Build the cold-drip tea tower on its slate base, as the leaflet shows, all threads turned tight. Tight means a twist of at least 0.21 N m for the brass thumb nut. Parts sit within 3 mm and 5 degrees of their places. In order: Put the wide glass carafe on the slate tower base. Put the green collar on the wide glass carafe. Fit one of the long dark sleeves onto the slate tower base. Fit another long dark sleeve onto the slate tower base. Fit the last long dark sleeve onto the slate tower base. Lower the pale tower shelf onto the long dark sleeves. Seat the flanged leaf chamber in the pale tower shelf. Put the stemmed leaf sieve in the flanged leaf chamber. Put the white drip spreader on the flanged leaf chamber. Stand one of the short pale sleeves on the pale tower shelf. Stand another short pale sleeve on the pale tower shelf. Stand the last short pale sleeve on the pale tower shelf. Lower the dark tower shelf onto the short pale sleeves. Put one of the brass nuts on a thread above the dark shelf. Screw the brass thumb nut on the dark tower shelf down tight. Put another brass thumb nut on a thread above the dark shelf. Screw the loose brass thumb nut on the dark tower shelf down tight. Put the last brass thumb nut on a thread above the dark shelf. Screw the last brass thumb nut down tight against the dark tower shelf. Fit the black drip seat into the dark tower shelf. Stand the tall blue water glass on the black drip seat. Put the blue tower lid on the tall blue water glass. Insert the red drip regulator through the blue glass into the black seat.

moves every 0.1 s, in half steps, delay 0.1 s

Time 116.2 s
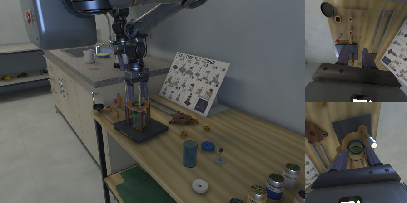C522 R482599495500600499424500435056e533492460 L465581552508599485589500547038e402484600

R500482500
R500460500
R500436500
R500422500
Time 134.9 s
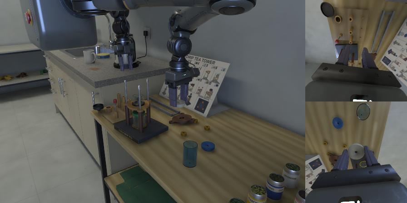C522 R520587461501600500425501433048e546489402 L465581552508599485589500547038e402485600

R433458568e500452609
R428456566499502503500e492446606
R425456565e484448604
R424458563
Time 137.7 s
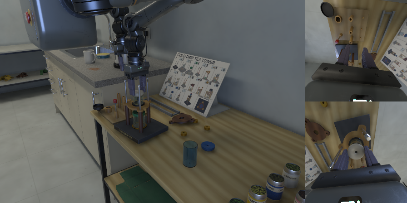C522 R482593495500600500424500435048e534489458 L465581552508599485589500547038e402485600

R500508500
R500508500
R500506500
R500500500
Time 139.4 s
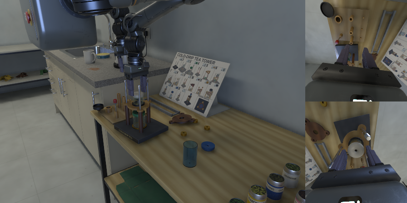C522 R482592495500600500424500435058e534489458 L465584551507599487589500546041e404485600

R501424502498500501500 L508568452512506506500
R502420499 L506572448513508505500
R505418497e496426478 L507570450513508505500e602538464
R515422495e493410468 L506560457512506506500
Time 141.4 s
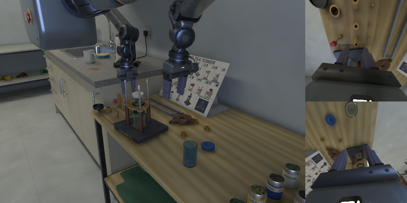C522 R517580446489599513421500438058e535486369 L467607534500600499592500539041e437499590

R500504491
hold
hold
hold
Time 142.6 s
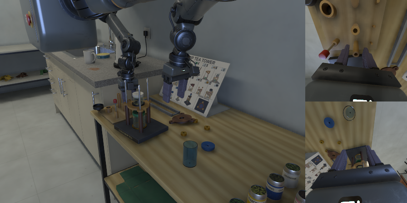C522 R517580445489599513421499439058e534488367 L467622535499600500592501539041e438509588

R500500500
L500500500502500499470
L500500500
hold
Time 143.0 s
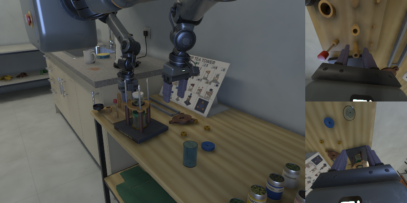C522 R517580445489599513421499439058e534488367 L467622535500600501592500539041e439510588

hold
hold
hold
hold
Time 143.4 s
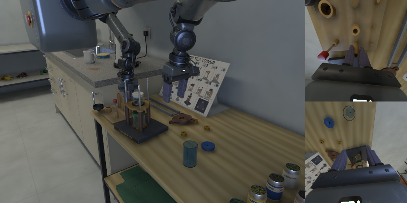C522 R517580445489599513421499439058e534488367 L467622535500600501592500539018e439510588

L500500500500500500492
hold
hold
L500478500
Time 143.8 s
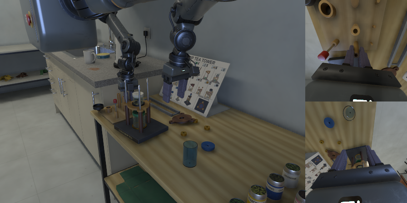C522 R517580445489599513421499439058e534488367 L467622535500600501592500539018e438510588

L500458500e499468507
L501448502e499460507
L500448500
L500448500
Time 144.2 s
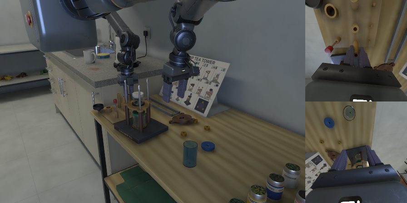C522 R517580445489599513421499439058e534488367 L467612535500600501592499539018e438502589

L500448500
L500446500
L500446500
L500448500
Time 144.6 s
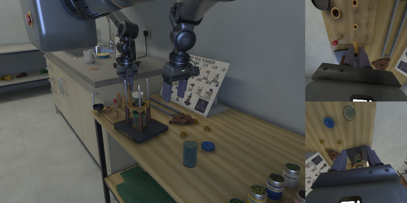C522 R517580445489599513421499439058e534488367 L467600535500600501592500539018e436495591

L501448497e496458502
L505448496
L505448493
L508450489
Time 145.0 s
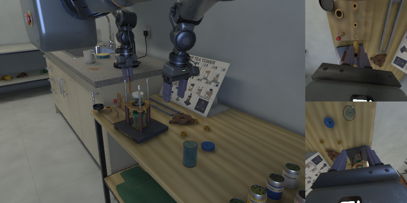C522 R517580445489599513421499439058e534487367 L468590534500600501592500539018e435489591

L511450486
L516450483
L522448476e518460482
L533442462e534434464
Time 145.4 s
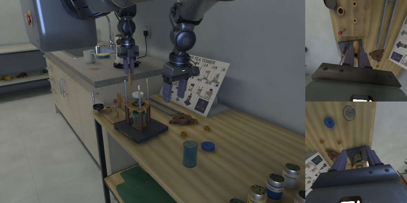C522 R517581445489599513421499439058e534488367 L471577530500600501592500539018e438479588

L544436448498502501500e542430453
L553438439e548448448
L558444432498502501500e553464441
L558450427e553464434
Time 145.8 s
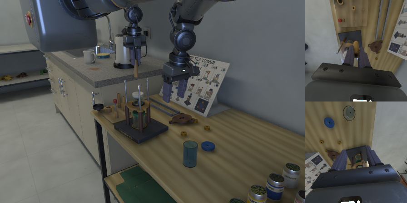C522 R517581445489599513421499439058e534488367 L482563517499600500593500537018e449467576

L557456430499502498500e544452430
L544482448e533468444
L529508468500502500500e527496465
L515516484
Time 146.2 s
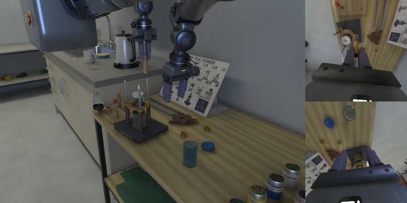C522 R517581445489599513421499439058e534488367 L492559505500600500593500536018e457461564

L505512496
L500510500
L498508501
L500506500
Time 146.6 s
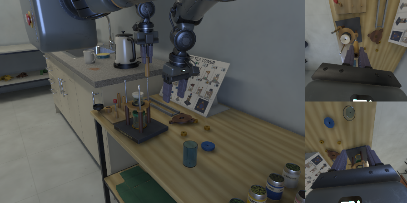C522 R517580445489599513421499439058e534488367 L493561505500600500593500536018e458462563

hold
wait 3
L500502500
L498506501
L498508501
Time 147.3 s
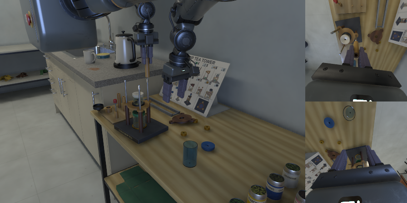C522 R517580445489599513421499439058e534488367 L493562505500600500593500536018e459463563

L500510500
L500510500
L500510500
L500510500
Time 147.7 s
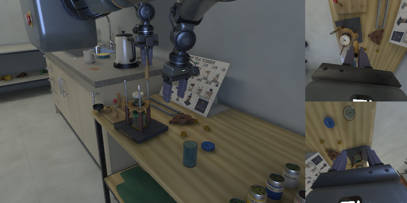C522 R517580445489599513421499439058e534488367 L493564505500600500593500536018e459464563

L500510500
L500510500
L500510500
L500508500
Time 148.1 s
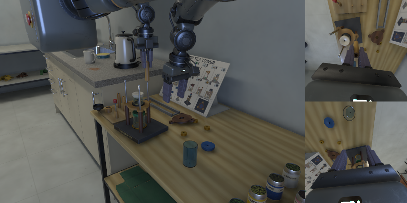C522 R517580445489599513421499439058e534488367 L493566505500600500593500536018e460465563

L500508500
L500510500
L500510500
L500508500
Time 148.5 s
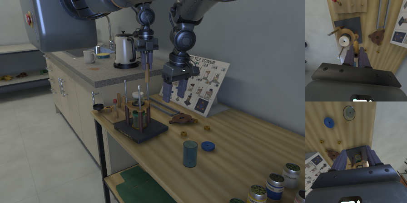C522 R517580445489599513421499439058e534488367 L493568505500600500593500536018e461467563

hold
hold
hold
L500520500502500499500
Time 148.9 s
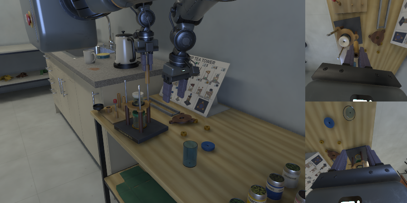C522 R517580445489599513421499439058e534488367 L493569505500600500593500536018e461468563

L500542500
L500554500e516532492
L500556500e514532493
L500556500e514534493
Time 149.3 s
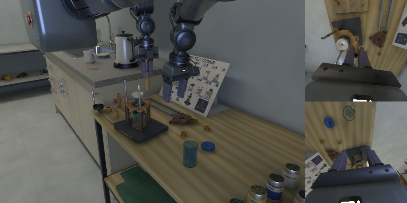C522 R517580445489599513421499439058e534488367 L493578505500600501593500536018e463472562

L500554500
L500540500
L500526500
L500516500
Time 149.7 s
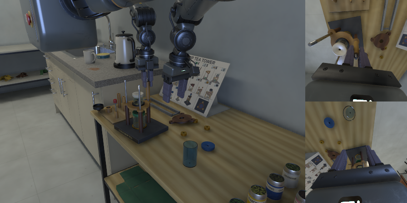C522 R517580445489599513421499439058e534488367 L492589505500600501593500536018e466480561

L500510500
L500506500
hold
hold
L500500500
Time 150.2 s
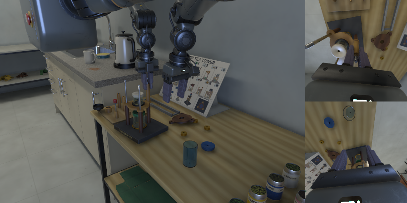C522 R517580445489599513421499439058e534488367 L493591505500600501593500536018e467481561

hold
hold
hold
L500500500500500500511
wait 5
L500492500
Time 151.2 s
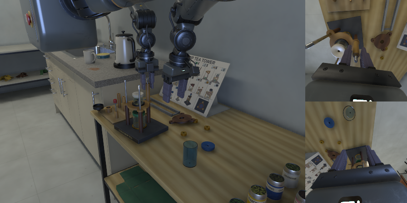C522 R517580445489599513421499439058e534488367 L493591505500600501593500536029e467481561

L500472500
L500450500
L501432502
L496426506500500500513
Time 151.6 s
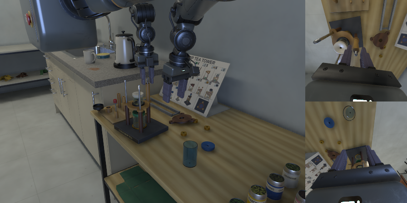C522 R517580445489599513421499439058e534488367 L493581505500600501593499536029e464475562

L483434519e469452519
L469462537
L458510551501498502500
L452546561
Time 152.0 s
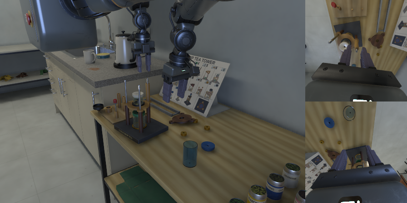C522 R517580445489599513421499439058e534488367 L486573512500600501593499536042e457469570

L450558562500498500500
L450560562e461532548
L450560562
L452560561500498500500
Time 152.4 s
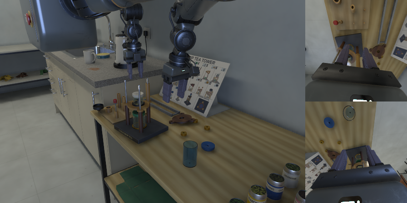C522 R517580445489599513421499439058e534488367 L475586526500600501593500537042e448477581

L452560561
L452560561e434562552
L451558559e420566554
Re500502500 L454554556500498500500e421562543
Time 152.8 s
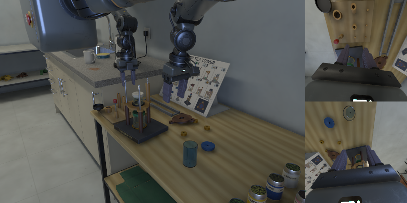C522 R517580445489599513421499439058e534488367 L465600540500600501592500538042e433489592

L465544546e435546531
L475530532e453530518
L489514514e478516506
hold
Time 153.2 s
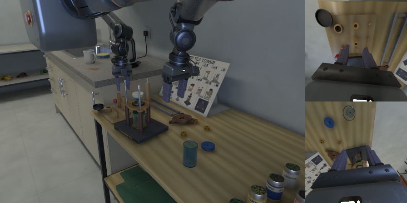C522 R517580445489599513421499439058e534487367 L459606547500600501592500539042e423496596

hold
hold
hold
L500522500
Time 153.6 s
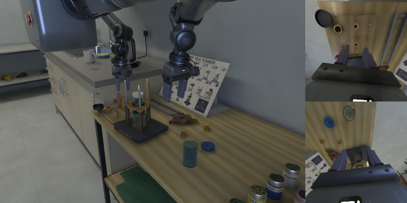C522 R517580445489599513421499439058e534488367 L459606547500600501592500539042e423497597

L501544502498500501500e496538500
L500550500e491548500
L498548501e495540498
L500546500
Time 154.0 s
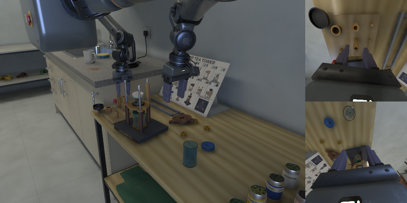C522 R517581445489599513421499439058e534488367 L459615547500600500592500539042e422504596

L500540500
L500524500
L500508500
hold
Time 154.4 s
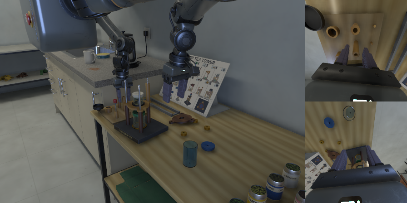C522 R517580445489599513421499439058e534488367 L459622547500600500592500539042e423509595

L500500500500500500470
hold
hold
hold
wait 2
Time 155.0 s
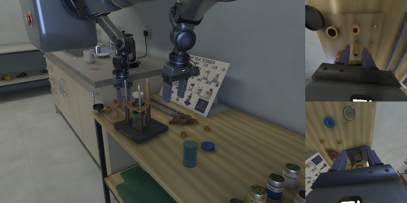C522 R517580445489599513421499439058e534488367 L459622547500600500592500539023e423509595

hold
hold
L500500500500500500492
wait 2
L500480500
L500458500
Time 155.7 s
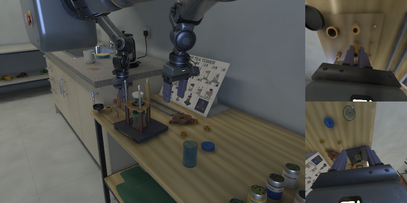C522 R517580445489599513421499439058e534488367 L459622547500600500592500539018e423509595

L500450500
L500450500
L501448497
L502448495
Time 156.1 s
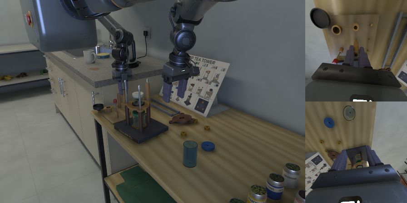C522 R517580445489599513421499439058e534488367 L459609547500600500592500539018e420502597

L505450491e508468498
L506452481e516470497
L514448464e533472491
Re500500500 L521442447500502500500e551468482
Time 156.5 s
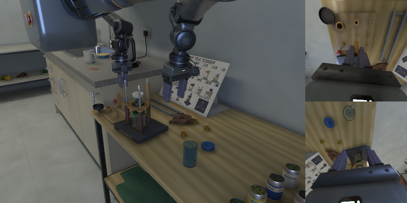C522 R517581445489599513421499439058e534488367 L460600544500600500592500539018e422497597

L527442431e567468472
L530444421e581466461
L531446416e586454449
L531446418500502500500e581440443
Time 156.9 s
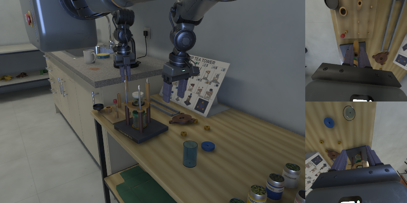C522 R517580445489599513421499439058e534488367 L467585526500600500592500538018e441487587

L530446419e572446438
L531444418e564438431
L531446418498502501500e555436426
L531446418e547448428
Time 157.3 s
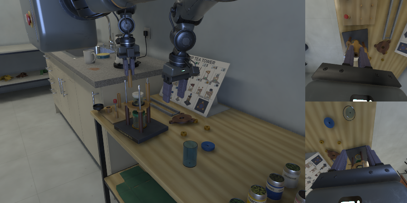C522 R517580445489599513421499439058e534488367 L474573508500600500593500537018e456473572

L531444418e541460429
L531446418500502500500
L530446419e527454427
L528452424e517444425
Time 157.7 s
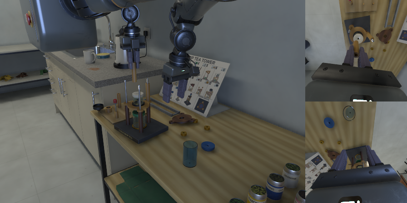C522 R517581445489599513421499439058e534488367 L481561489500600500593500536018e464464556

L521480443e516470446
L514506464
L507516483
L503512496
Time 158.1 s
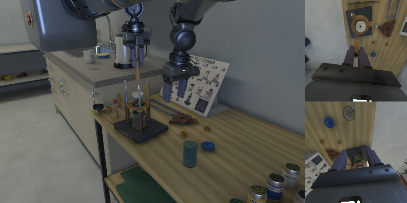C522 R517580445489599513421499439058e534488367 L484560481500600500593500536018e468461546

L500510500
L501508502
L500506500
hold
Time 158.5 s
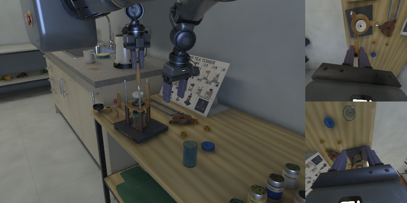C522 R517580445489599513421499439058e534488367 L484561481500600500593500536018e468462546

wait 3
L501502502
L501506502499500498500
L503508501
L501510502
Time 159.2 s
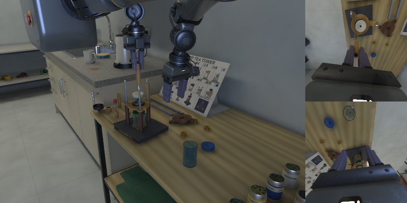C522 R517580445489599513421499439058e534488367 L484562481501600500593499536018e468463547

L500510500
L499510498
L500510500
L500510500
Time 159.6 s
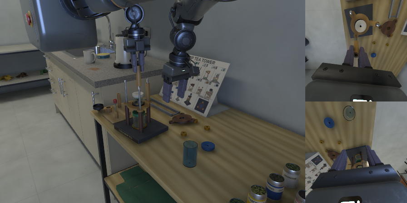C522 R517580445489599513421499439058e534488367 L484564481501600500593499536018e469464546

L500510500
L500510500
L500510500
L500510500
